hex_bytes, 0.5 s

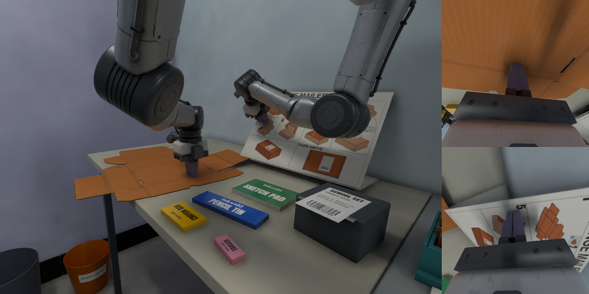R 163 94 880, 41 73 55, 58 -67 46, 0. L -90 244 679, 1 100 3, 80 -3 61, 0. Base. Camera 260, 0 23 97, 100 -1 0

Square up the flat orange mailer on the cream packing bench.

800800800800800800F257F17A0800800800800F25800800800
